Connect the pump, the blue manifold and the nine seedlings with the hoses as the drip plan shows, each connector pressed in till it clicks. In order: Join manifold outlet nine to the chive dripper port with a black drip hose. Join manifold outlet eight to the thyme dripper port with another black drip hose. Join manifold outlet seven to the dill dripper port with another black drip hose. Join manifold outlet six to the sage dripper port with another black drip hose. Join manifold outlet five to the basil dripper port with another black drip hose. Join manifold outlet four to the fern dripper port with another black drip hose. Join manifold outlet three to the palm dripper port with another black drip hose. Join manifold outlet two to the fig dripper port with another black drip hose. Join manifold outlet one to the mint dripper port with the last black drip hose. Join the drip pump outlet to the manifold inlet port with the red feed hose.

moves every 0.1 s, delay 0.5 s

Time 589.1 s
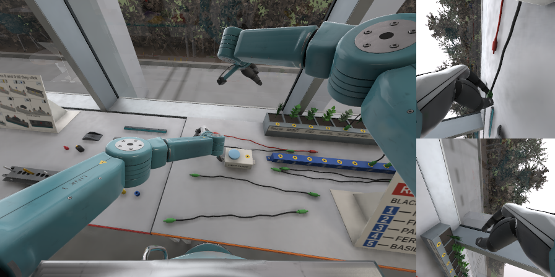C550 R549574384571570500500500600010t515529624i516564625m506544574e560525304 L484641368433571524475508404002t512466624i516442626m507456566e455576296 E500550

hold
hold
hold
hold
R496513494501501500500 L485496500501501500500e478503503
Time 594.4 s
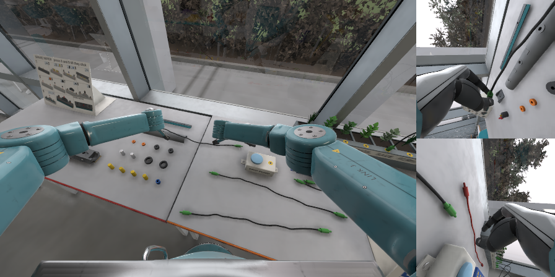C551 R554635358567570477540492591010t515529624i516564625m506544574e557570299 L425623376430571512491508401002t512466625i516442626m507455566e409565295 E500550

R511500495500505500500
R522501490500509500500
R521509491499509501500
R513516494499507501500
R505513496
hold
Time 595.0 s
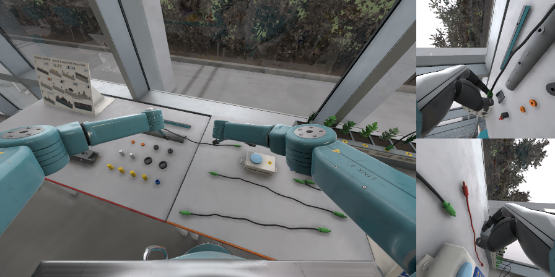C551 R554635358567570477540492591010t515529624i516564625m506544574e557570299 L424623376430571512491508401002t512466624i516442626m507455566e409565295 E500550

hold
hold
R500512501
R500522501
R500523500
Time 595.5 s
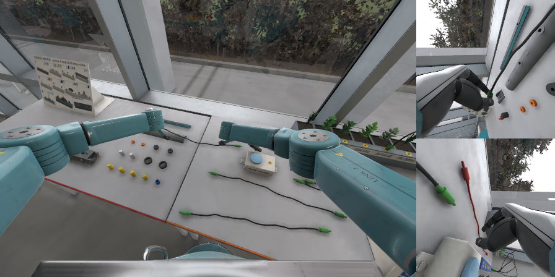C551 R562640353563571468552493585010t515529624i516564625m506544574e560572298 L425623376430571512491508401002t512466624i516442626m507455566e409565295 E500550

R500517500
R499512499
R499510497t501502500i500498500
Rt501503500i500496500
Rt501503501i500495500
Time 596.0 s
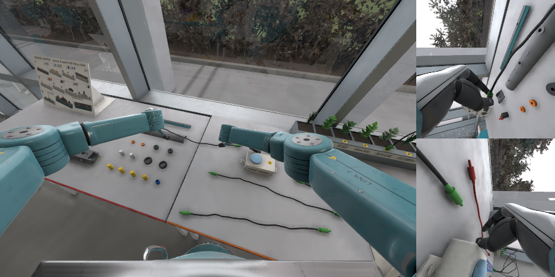C551 R562645354563570468552493585010t515529624i516564625m506544574e556575296 L425623376430571512492508401002t512466624i516442626m507455566e409565295 E500550

Rt501503501i500495500
Rt502503501i501495500
Rt502504500i501495500
Rt502505500i501494500
Rt502506500i501493500
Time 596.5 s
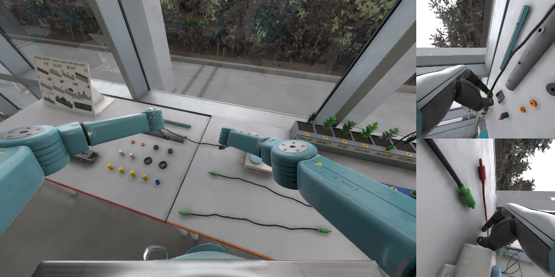C551 R562649354562571467553494585004t513534624i516563625m506544574e550578294 L425623376430571511492508401002t512466624i516442626m507455566e409565295 E500550

R500503499500500500500t502501500
Rt502508498i502489497m500500499
Rt503513495i503483494m500500497
Rt503517494i503481492
Rm500500497
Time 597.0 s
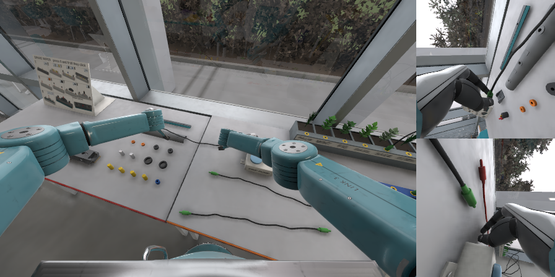C551 R562649354563570468552492585000t513539624i516558626m506544574e550578294 L425623376430571512491508401002t512466624i516442626m507455566e409565295 E500550

Rm500500497
Rm500500497
Rm500500497
Rm500500497
Rt503512495i497486494m500500497
